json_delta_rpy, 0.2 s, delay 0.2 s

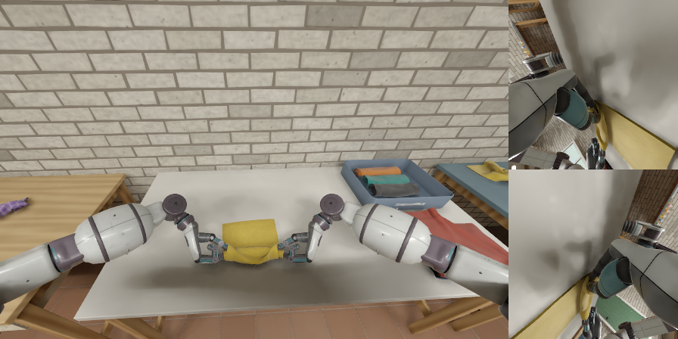R 533 -109 832, 8 91 -40, -90 -11 -43, 0, tips 19 48 153, 25 69 154, 9 55 84. L 531 114 833, 8 -91 -40, 90 -11 43, 0, tips 22 -47 152, 24 -71 154, 9 -55 85. Base. Head 0 38. Camera 175 0 1503, 79 0 -62, 0 -100 0

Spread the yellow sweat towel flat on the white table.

{"left": {"position": {"x": -0.1, "y": 8.8, "z": 0.2}}}
